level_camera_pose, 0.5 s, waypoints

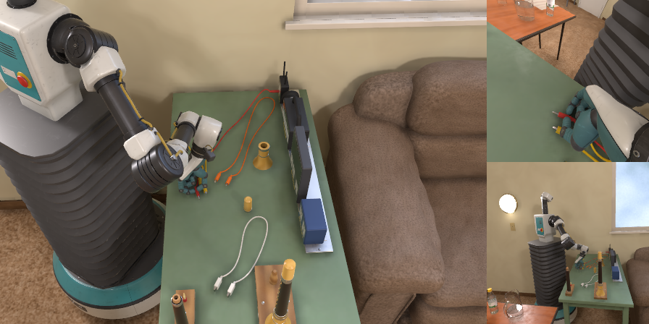R -137 1163 861, 26 94 -24, -95 20 -25, 0, tips 18 34 107, 19 55 108, 7 43 66, -10 40 58, -21 40 53. Base. Camera 1922, 1 76 65, 100 -1 0
R466791465526594476405520475000t500500500i500500500m500500500r500500500l500500500 B500500500

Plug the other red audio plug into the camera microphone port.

R466782469528592474405524481000t501506497i501496498m500501497r499501499l500501499
